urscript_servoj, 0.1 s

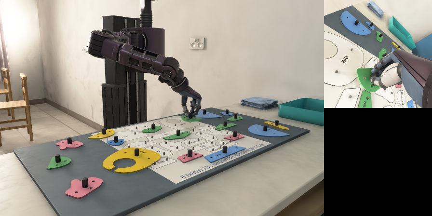R joints 90 71 -108 100 115 -43 -49, 463 -255 78, 0 1 -100, 47 89 1, 7, tips 13 29 104, 20 47 106, 5 49 105, -8 35 50, -18 33 46. Torso joints 636. Base. Camera 954 -1123 333, -57 79 -23, 81 58 0
servoj([1.5640, 1.2310, -1.8796, 1.7397, 2.0139, -0.7545, -0.8477])
rq_move(233)
set_thumb([0.013, 0.029, 0.104])
set_index([0.020, 0.047, 0.106])
set_middle([0.005, 0.049, 0.105])
set_ring([-0.008, 0.035, 0.050])
set_little([-0.018, 0.033, 0.046])
set_torso([0.636])
set_base([0.000, 0.000, 0.0000])

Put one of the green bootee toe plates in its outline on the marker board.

servoj([1.6175, 1.2543, -1.9464, 1.7825, 1.8722, -0.6575, -0.5893])
rq_move(255)
set_thumb([0.013, 0.034, 0.103])
set_index([0.020, 0.044, 0.105])
set_middle([0.005, 0.047, 0.104])
set_little([-0.018, 0.033, 0.047])
